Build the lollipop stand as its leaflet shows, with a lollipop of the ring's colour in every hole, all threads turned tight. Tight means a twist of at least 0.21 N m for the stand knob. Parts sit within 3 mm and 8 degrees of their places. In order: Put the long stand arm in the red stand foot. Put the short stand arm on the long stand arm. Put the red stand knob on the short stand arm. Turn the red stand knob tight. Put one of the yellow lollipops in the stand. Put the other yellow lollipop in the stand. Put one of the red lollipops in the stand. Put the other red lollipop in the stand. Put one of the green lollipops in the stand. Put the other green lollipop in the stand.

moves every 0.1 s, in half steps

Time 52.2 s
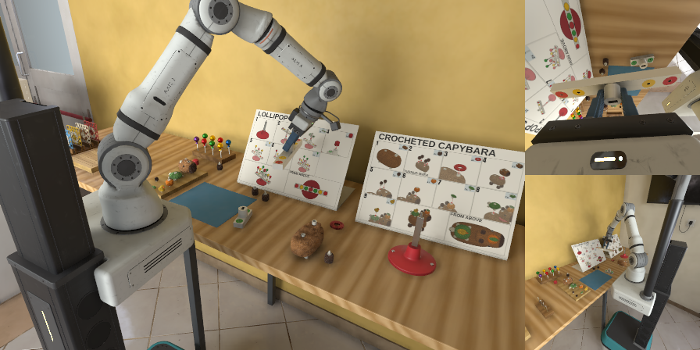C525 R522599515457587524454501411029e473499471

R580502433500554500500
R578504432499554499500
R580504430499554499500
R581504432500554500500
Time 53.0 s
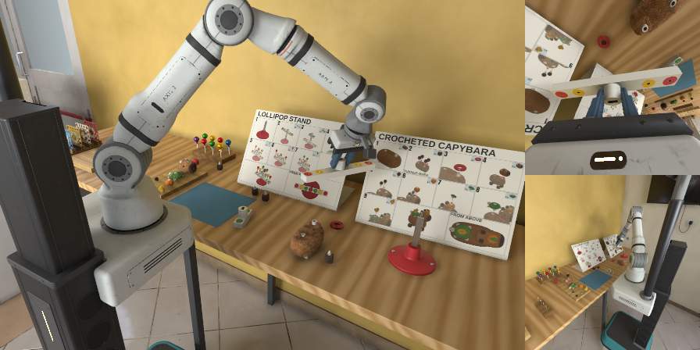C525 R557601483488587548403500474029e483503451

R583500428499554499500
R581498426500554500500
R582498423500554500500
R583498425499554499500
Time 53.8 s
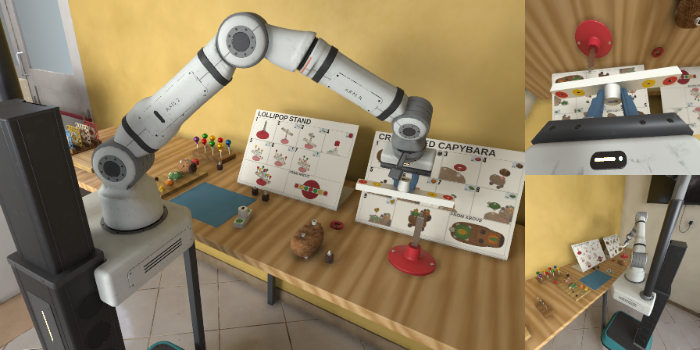C525 R593600450525587542415499553029e492512437

R558504445499534499500
R539506462499520499500
R519502483
R507500496
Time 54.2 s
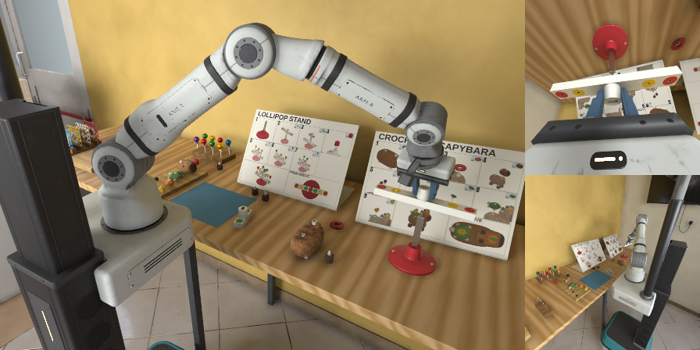C525 R600601443531587538423500563029e496517434

hold
hold
R508508515
R516518526
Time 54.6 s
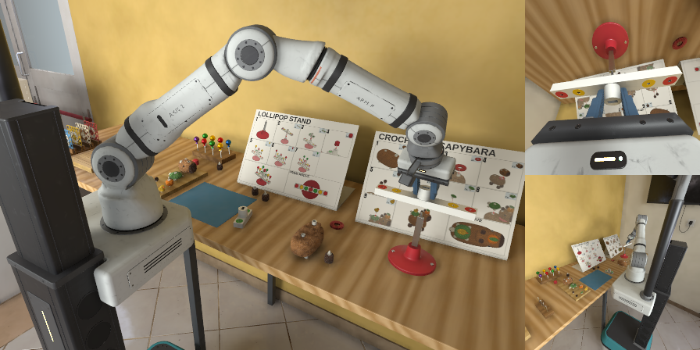C525 R601603445531587538423500563029e496518434

R517532525500500497500
R512540516
R504540507
R501536501
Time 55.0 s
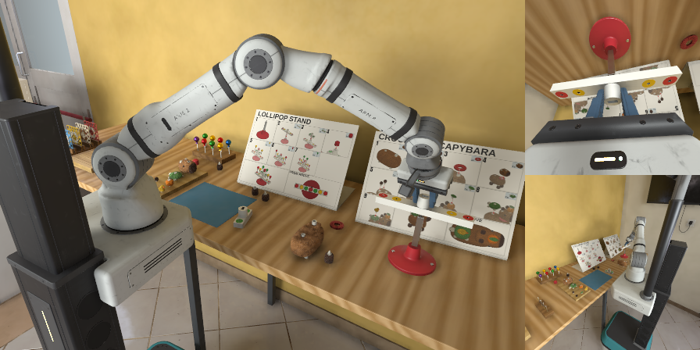C525 R603611448532587538423501563029e500522436

R500528500
R500518500
R500508500
hold
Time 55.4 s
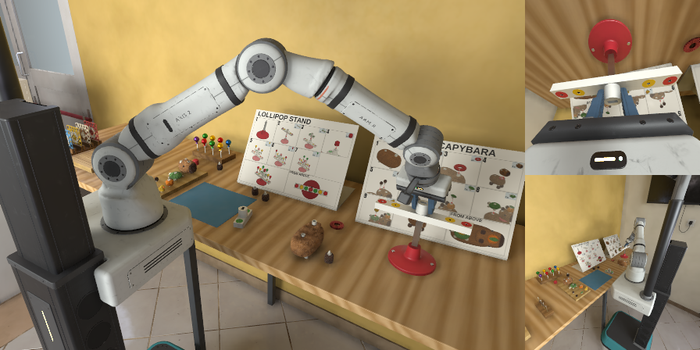C525 R604615448532587538423501563029e501524436

hold
R497520500
R499544499
R500558500
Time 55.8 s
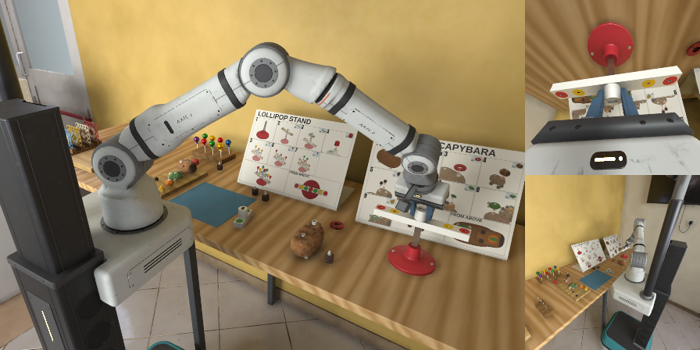C525 R603619448532587538423501563029e502526435

R500560500
R499560501
R499556499
R500544500
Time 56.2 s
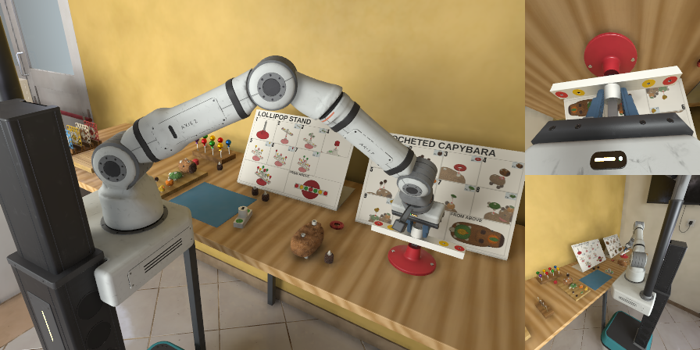C525 R604634448532587538423501563029e506533435

R499530499
R500512500
hold
R499502501
hold
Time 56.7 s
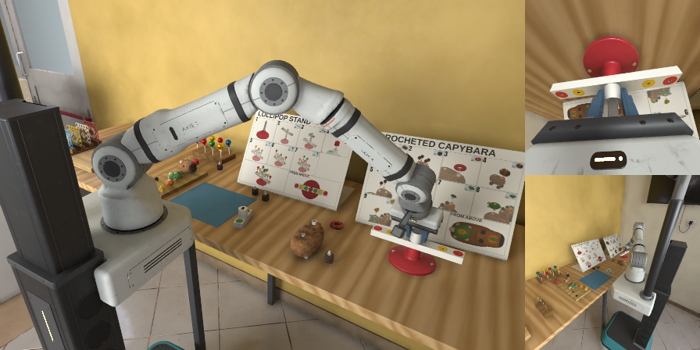C525 R604636448532587538423501563029e507535435

R499502501500500500519
R500502500
hold
hold
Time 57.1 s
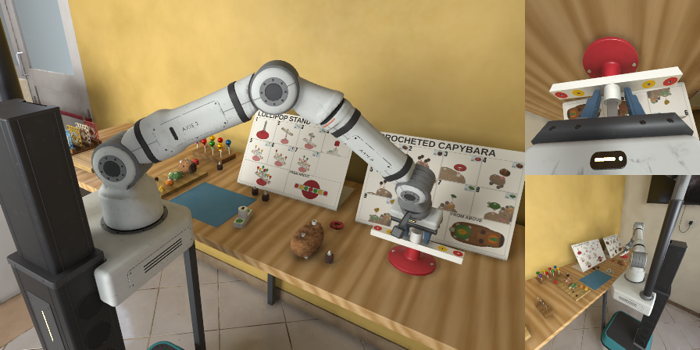C525 R603637448532587538423501563048e507535435

hold
hold
R500474500
R500446500
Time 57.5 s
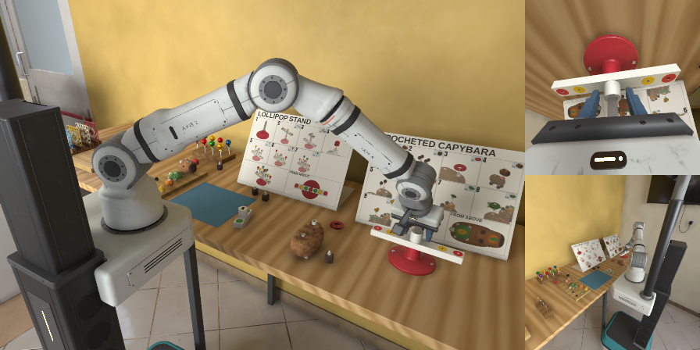C525 R604633448532587538423501563048e507534435

R500422500500500500503
R496410501499498501500
R481412509496488501500
R461428517493476498500
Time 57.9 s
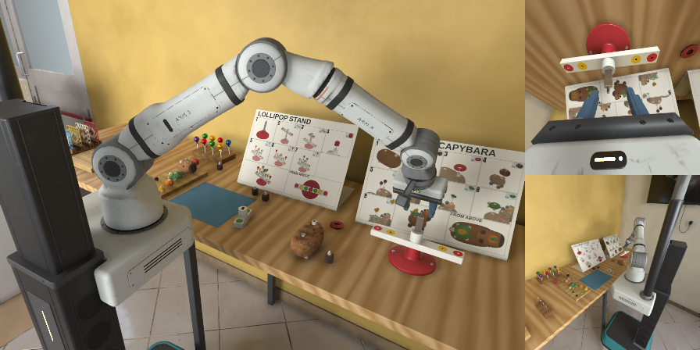C525 R601615450530588538419503558051e501524436

R442460526490468498500
R428488530489466499500
R420506534487464498500
R420512534487464498500
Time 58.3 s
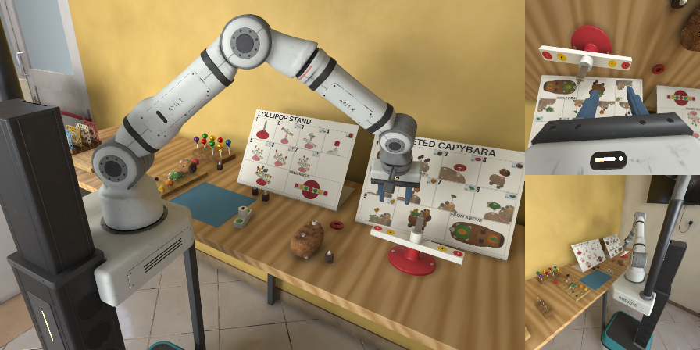C525 R585613456522590536407509535051e493513440

R420514534489466499500
R420514534489466499500
R419514533489466499500
R419514533490466498500
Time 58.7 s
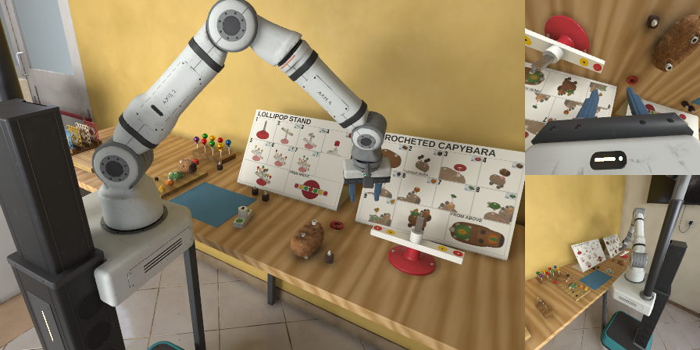C525 R567616464514593533401512510051e486506444

R421514532489464499500
R421514532489464499500
R420514534489466499500
R421514532487466498500
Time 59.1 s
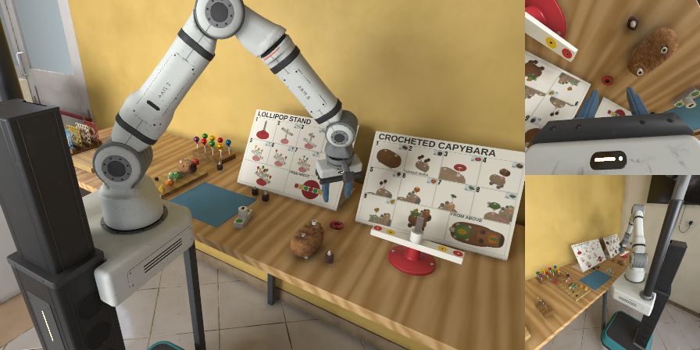C525 R550619471508596528402513482051e479500449

R421514532487466498500
R421514532489466499500
R422514533489466499500
R423514532489466499500
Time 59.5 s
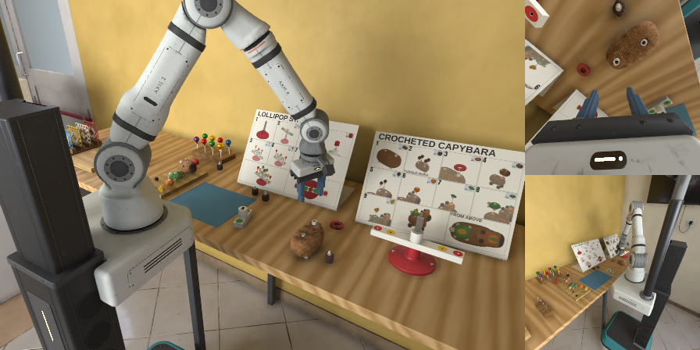C525 R533623478503598520411512457051e472495455

R422514530489466499500
R422514530490466498500
R422514533490466498500
R422514533489464499500
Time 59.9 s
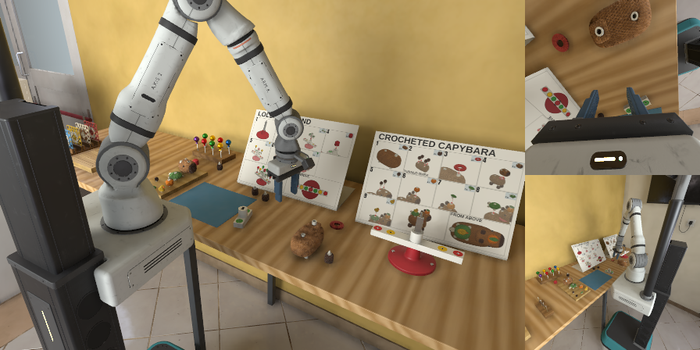C525 R516626485500599512425508434051e466492461

R423514532487464498500
R424514529487466498500
R422512530489468499500
R423514532490468498500
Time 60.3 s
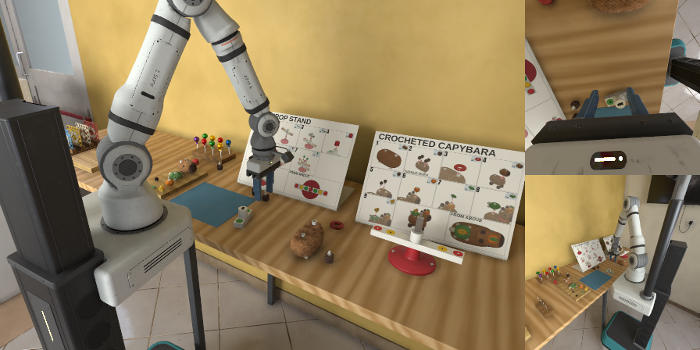C525 R499629492500600503445502417051e459490467

R425518533493476498500
R426520532496486501500
R444524524
R465526515
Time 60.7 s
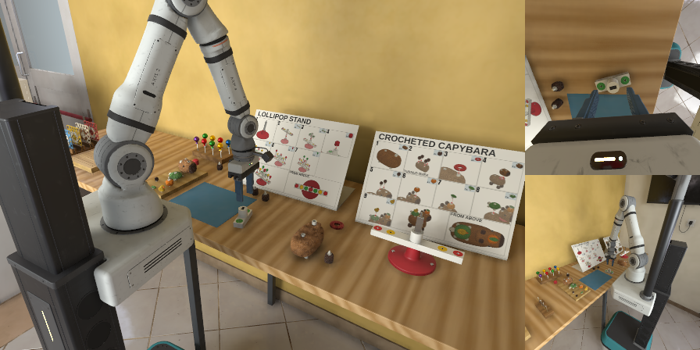C525 R485634499500600500453500412051e455490474

R484518506
hold
hold
hold
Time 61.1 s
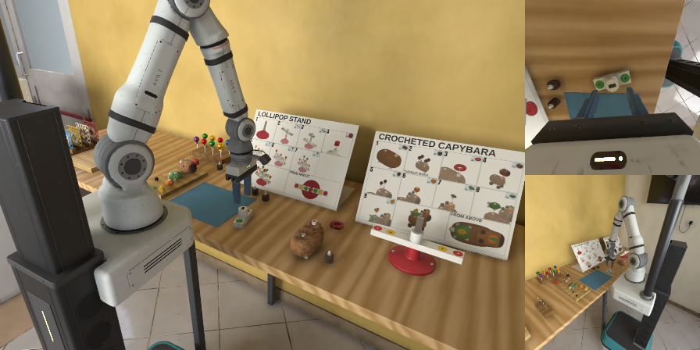C525 R484636499500600500453500412051e456491476

R500518500500494500500
R500538500500488500500
R501550501500488500500
R501550501500490500500
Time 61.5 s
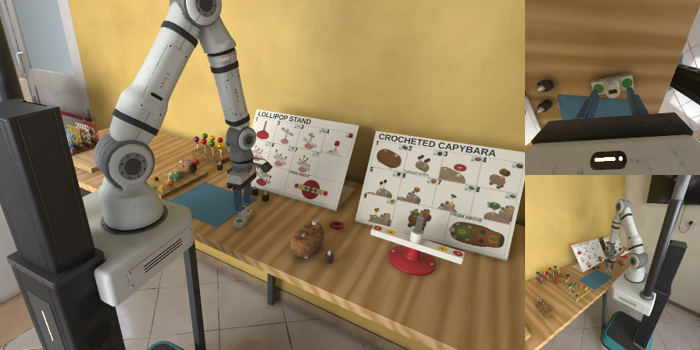C525 R484643499500600500459500409051e461496481

R500544500
R500534500
R499520499
hold
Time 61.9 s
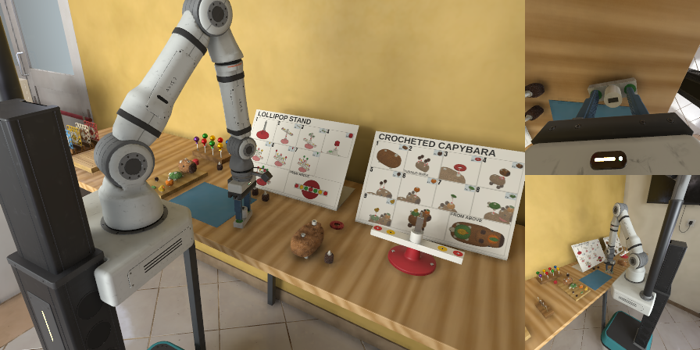C525 R484650499500600500461500408051e467501485

hold
hold
R500498500501500499460
R500500500500500500460
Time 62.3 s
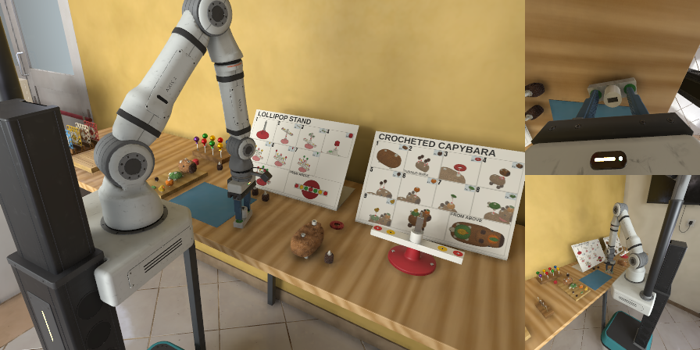C525 R484650499500600500461500408048e467501485

R500500500500500500460
R500500500500500500460
R500498500500500500466
hold
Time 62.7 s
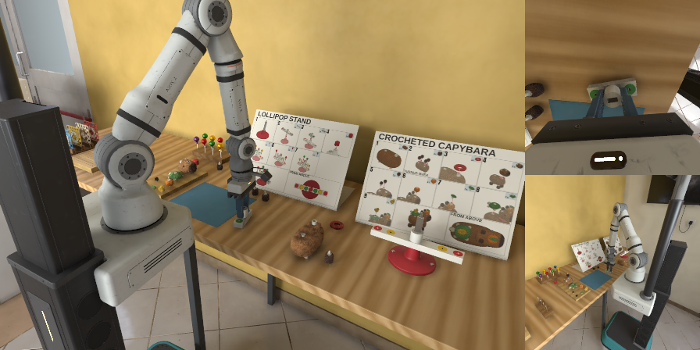C525 R484650499500600500461500408029e467501485

hold
R500500500
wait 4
R500474500
R501446499
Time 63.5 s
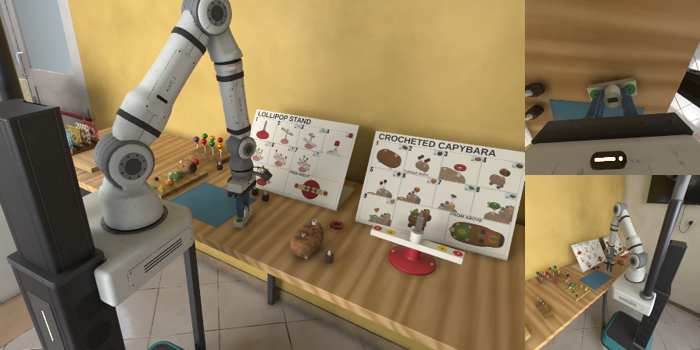C525 R484648499500600500461500408029e466500484

R509422495
R523412490
R549424480
R571442468500498500500
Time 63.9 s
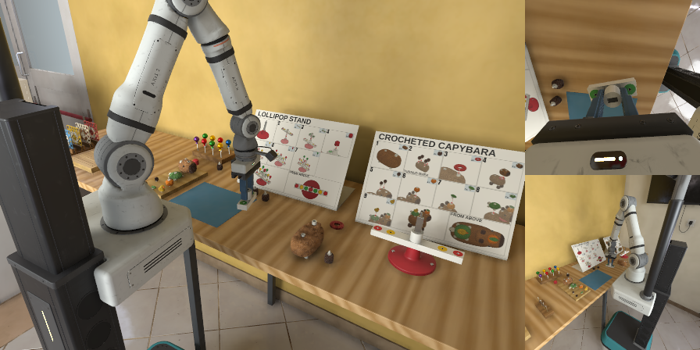C525 R490631497500600500461500408029e455490472

R588462463500486500500
R594474461500474500500
R595478459499468499500
R595478459499466499500
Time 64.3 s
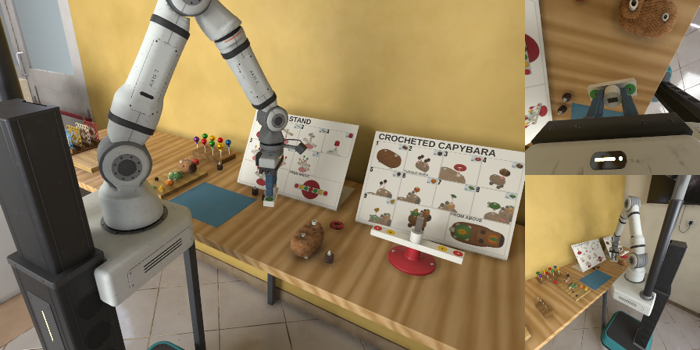C525 R509624488500600501476501403029e460490465

R595478459499466499500
R595478459499466499500
R594478461499466499500
R594478461500466500500
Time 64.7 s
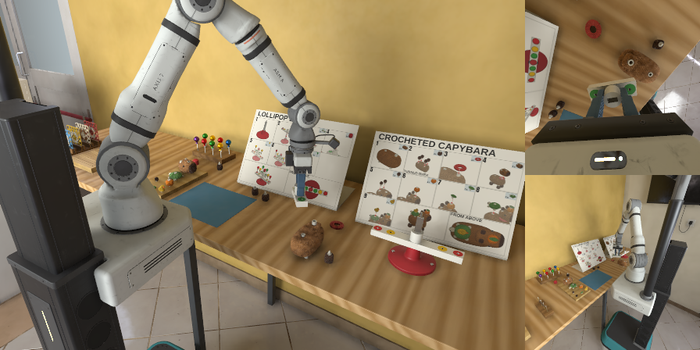C525 R530619479500600500502500400029e468494461

R595478459500466500500
R595478459499466499500
R594478461499466499500
R594478461499466499500
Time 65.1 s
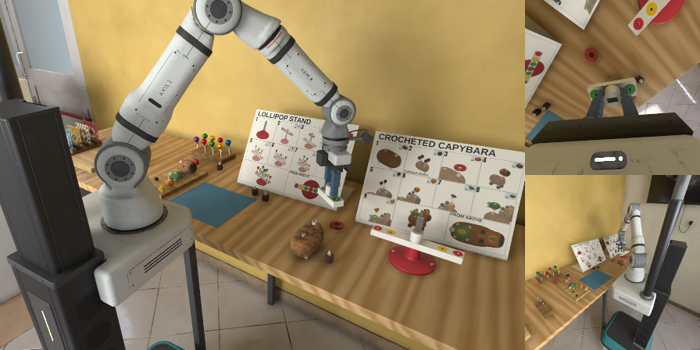C525 R551614470500600500528500404029e478499457

R595478459500466500500
R595478459500466500500
R594478461499466499500
R593478459499468499500
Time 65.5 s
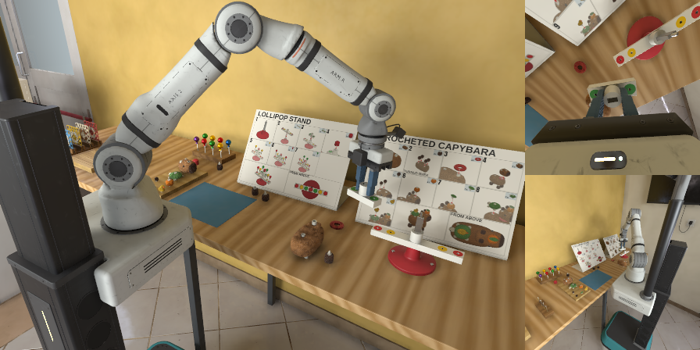C525 R571609461500600500552500414029e489509453

R594478458499468499500
R595478459501466499500
R591480461501468499500
R585480463499472499500
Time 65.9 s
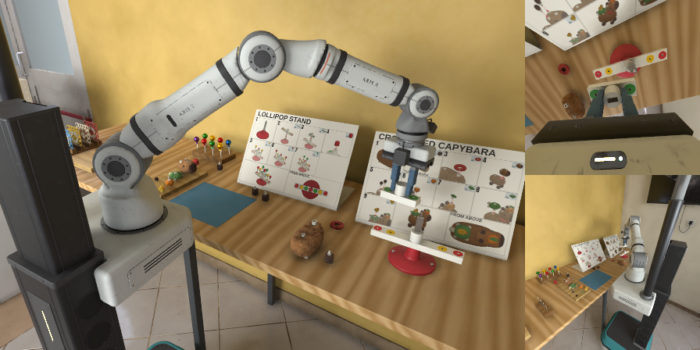C525 R592605452500600500571500430029e501524449

R569484472499482499500
R548488481
R524492491500498497500
R507496496
